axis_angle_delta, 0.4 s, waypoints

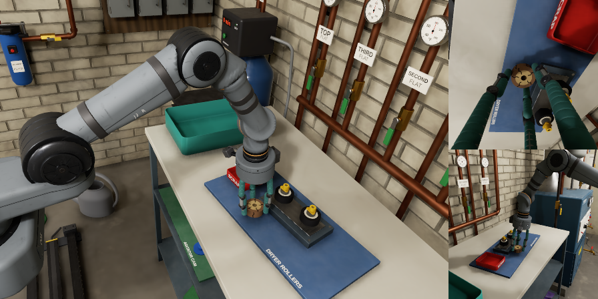R 667 96 907, 14 5 -99, 31 95 9, 55. Base. Camera 280 -504 1602, 34 74 -58, 92 -38 7

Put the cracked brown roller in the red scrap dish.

position: 4.9 13.1 2.6; rotation: 0.24 -0.01 -0.97 0.6; gripper: 4.6
base: 0.0 0.0 0.0
